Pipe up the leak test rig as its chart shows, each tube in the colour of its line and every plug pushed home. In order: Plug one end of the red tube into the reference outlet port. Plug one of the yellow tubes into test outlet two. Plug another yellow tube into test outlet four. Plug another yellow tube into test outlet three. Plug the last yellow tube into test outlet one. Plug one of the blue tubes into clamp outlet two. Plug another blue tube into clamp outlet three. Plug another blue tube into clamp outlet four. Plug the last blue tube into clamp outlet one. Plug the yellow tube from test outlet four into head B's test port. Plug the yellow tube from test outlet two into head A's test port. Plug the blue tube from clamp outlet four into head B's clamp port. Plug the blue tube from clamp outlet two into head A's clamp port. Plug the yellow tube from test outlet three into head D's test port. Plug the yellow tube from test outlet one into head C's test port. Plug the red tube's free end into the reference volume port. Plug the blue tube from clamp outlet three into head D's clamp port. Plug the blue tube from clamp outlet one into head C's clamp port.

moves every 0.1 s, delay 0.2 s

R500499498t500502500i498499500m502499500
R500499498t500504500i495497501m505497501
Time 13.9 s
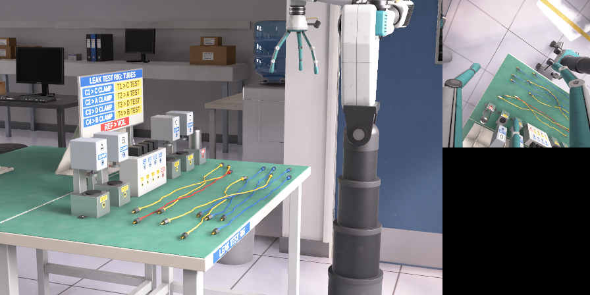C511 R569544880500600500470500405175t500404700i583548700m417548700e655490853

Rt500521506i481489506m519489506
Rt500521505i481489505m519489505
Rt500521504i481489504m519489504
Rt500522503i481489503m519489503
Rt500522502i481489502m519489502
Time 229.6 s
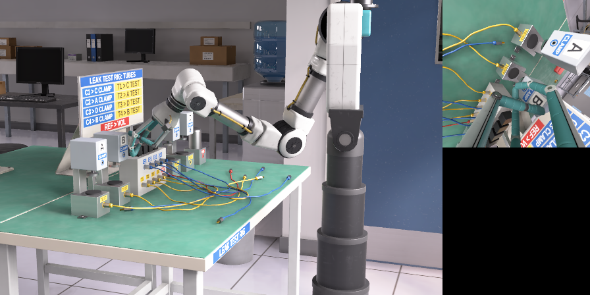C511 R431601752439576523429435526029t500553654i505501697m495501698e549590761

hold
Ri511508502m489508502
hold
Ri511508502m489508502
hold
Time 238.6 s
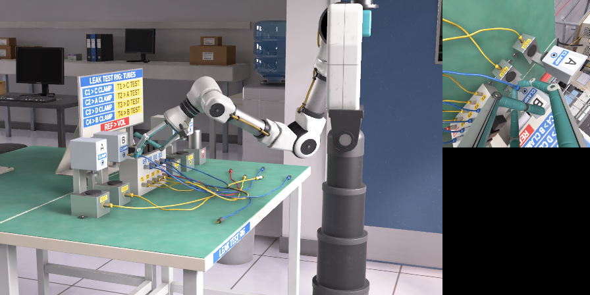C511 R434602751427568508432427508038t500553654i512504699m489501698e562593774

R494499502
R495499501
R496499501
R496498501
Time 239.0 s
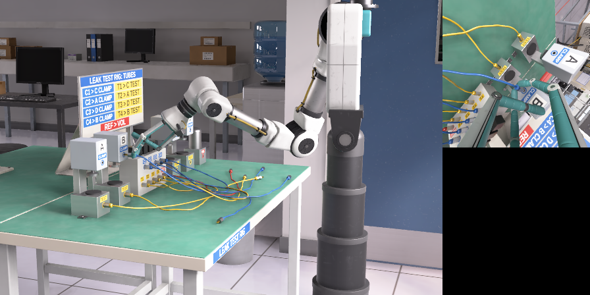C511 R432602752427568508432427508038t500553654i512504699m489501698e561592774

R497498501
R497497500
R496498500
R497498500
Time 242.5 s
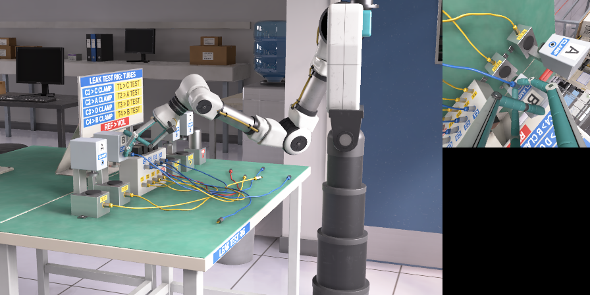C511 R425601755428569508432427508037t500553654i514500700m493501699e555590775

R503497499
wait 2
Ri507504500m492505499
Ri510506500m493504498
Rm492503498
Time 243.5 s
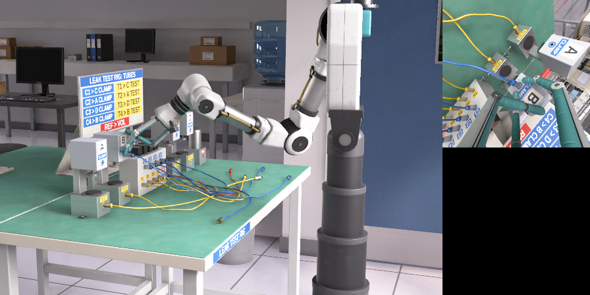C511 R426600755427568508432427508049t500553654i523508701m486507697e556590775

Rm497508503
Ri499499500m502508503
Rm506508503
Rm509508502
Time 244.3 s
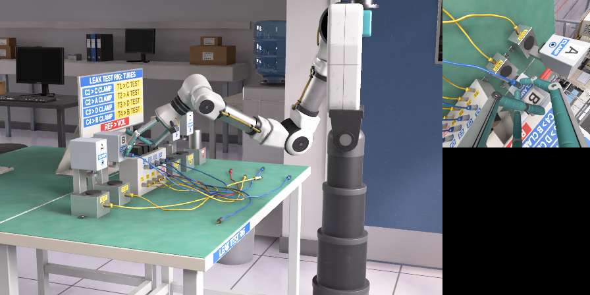C511 R427600755427568509432427508043t500553654i518505701m492509699e557590775

R504496497m484503502
R508494497m483500501
R512492496m484500500
R512493495m491500499
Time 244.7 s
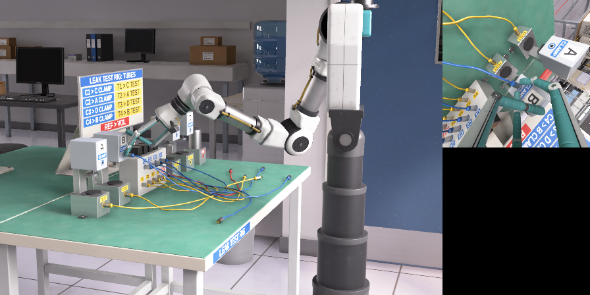C511 R427600755427568508432427508047t500553654i518505701m485510700e557590775

Ri500502500m505500499e504500504
Ri500503499m510500499
Ri500504499m510500500
Ri500503499m506500500
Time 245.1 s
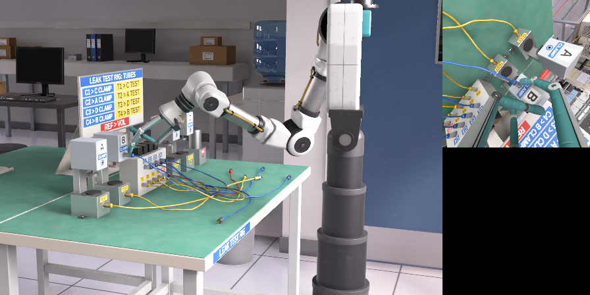C511 R430598754427568508432427508055t500553654i518505701m472510700e558591775

hold
R501499499500501500500
R500503497499507498500
R499507494499514495500
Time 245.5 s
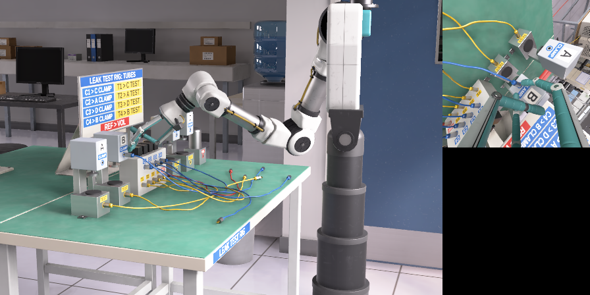C511 R430598754427568508432427508049t500553654i517509700m482510700e558591775

R498510492498519493500
R498510492499520493500
R499507495499514495500
hold
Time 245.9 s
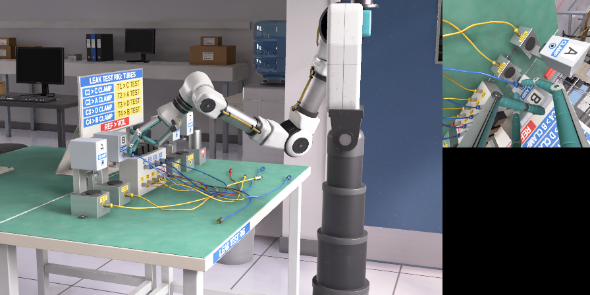C511 R430600753432571516431430517049t500553654i517509700m483510700e555591769

R501500499500503499500
hold
hold
hold
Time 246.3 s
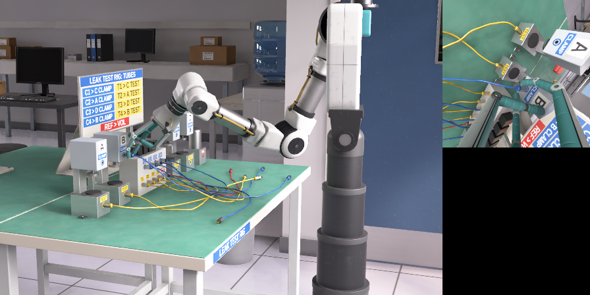C511 R430602753437574523430433526049t500553654i517509700m483510700e551591762

Ri491495498m509495498
hold
Ri491495498m509495498
Ri491496498m508495498
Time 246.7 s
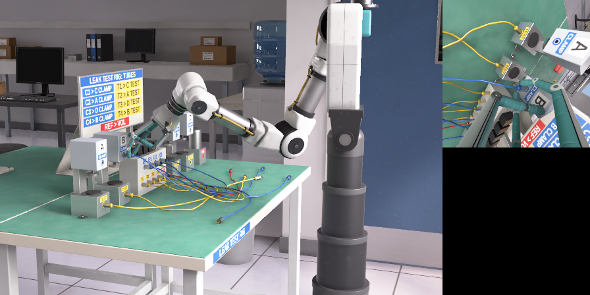C511 R430602753437574523430433526043t500553654i513507699m487508699e551591762

Ri490497498m509495498
Rm508496498
hold
Ri491499497m507498497
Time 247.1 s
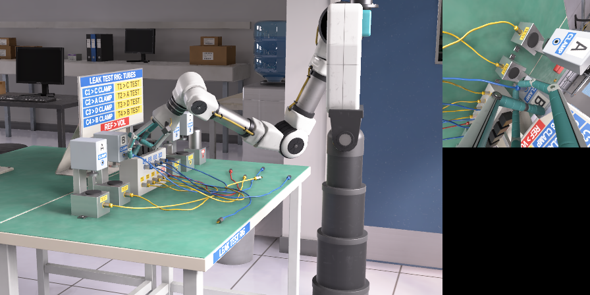C511 R430602753437574523430433526038t500553654i511504699m490504699e551591762

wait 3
R501498499
hold
hold
Ri484494495m514493496
Ri483494495m516493495
Rm517493494
Rm519495492
Ri484496494m520496492
Rm521497492
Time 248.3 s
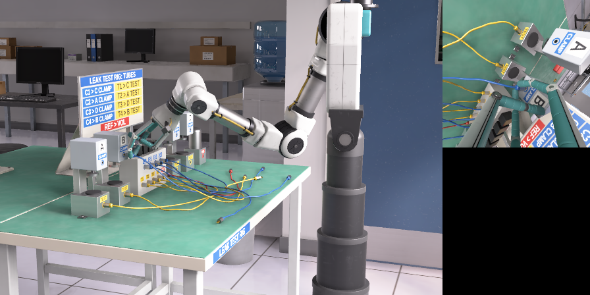C511 R430602753437574523430433526036t500553654i511503699m491503699e551590762

hold
hold
hold
R501498498
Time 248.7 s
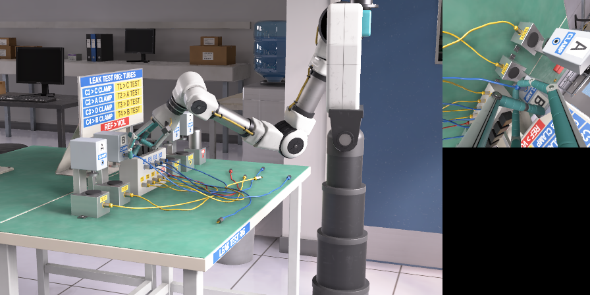C511 R430602753437574523430433526036t500553654i511503700m492504699e551590762

R500496498
R498496499
R496496500
R494496501
R493496501
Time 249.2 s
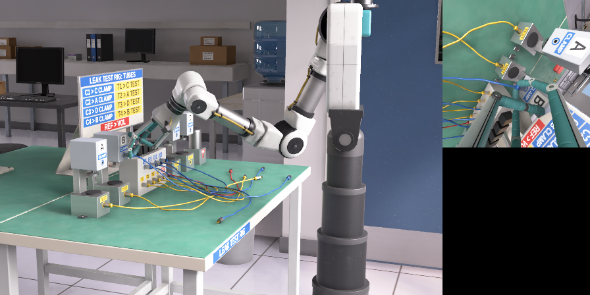C511 R430602753437574523430433526036t500553654i512502700m492503698e550590762

hold
hold
hold
R497498501
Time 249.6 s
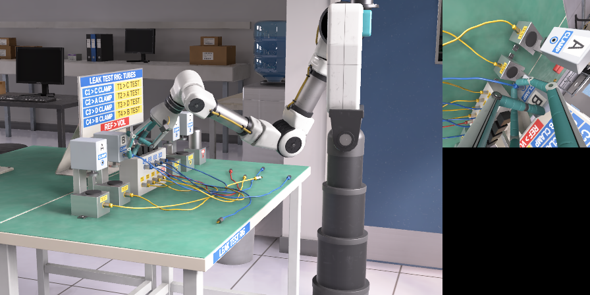C511 R429601753438575523430433526036t500553654i512498699m493498697e549590762

hold
R495497502
R493497503
R491497504
R490497504m511506499
Rm515507499
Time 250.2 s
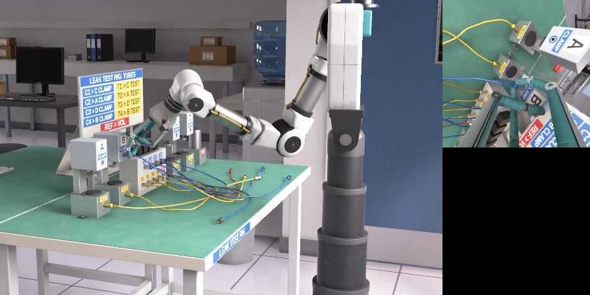C511 R428601753438575523430434526036t500553654i513496698m493497697e548589762

Rm517506498
Rm520504496
Rm523502492
Rm523502492
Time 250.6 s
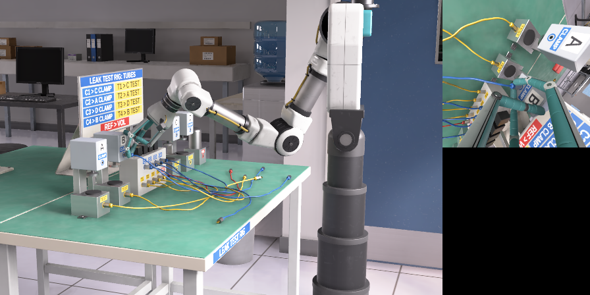C511 R426600754438575523430433526037t500553654i511494697m491500700e547589762

hold
R500498499
R503498498
R504498497
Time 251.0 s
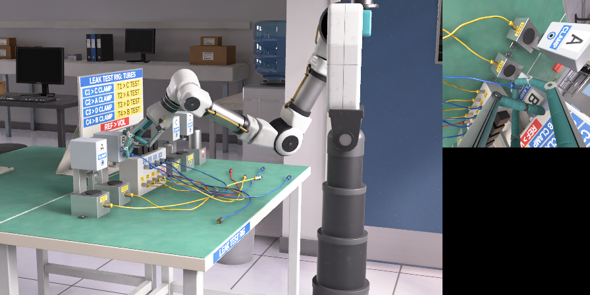C511 R426600755438575523430433526036t500553654i512495698m492502699e547589762

R504498497
hold
hold
hold
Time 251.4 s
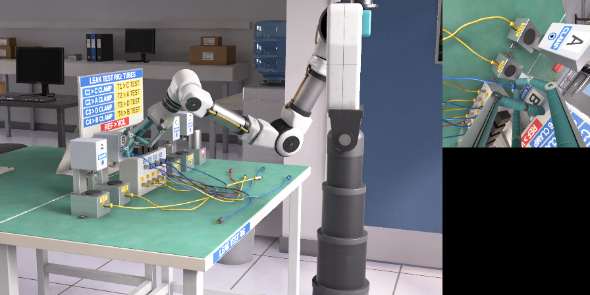C511 R427600754438574524430433526037t500553654i513497699m493505700e548589762

Ri509505500m492505499
Ri508504498m493504498
Ri507504498m493504498
Ri505506500m490504500
